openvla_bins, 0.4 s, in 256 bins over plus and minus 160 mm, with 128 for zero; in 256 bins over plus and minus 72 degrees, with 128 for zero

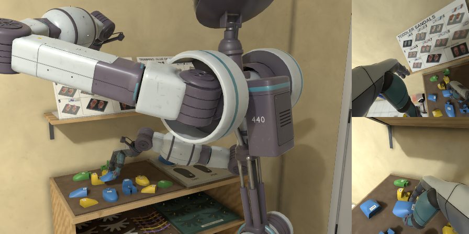R -302 268 1606, -41 91 0, -48 -22 85, 24, tips 22 25 153, 23 85 155, 9 54 86. L -349 -132 1353, 0 98 22, 77 14 -63, 119, tips 22 14 152, 30 -130 154, 6 -130 154. Camera 688, 0 -98 -22

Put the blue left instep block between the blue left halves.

179 103 161 129 154 135 20 129 133 127 129 123 127 128 128 125 128 128 128 128 128 128 255 128 128 128 128 128 128 128 128 128
